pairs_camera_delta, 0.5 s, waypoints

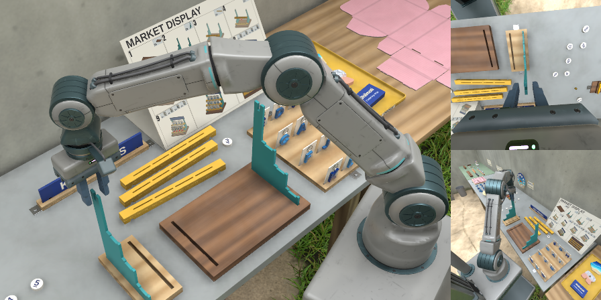R -245 81 1121, 0 70 71, -74 48 -47, 28. Base. Camera 1895, 0 -70 -71

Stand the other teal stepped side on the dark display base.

position x=+0 y=+33 z=+35 rotation rx=-0.1 ry=+0.3 rz=+0.4
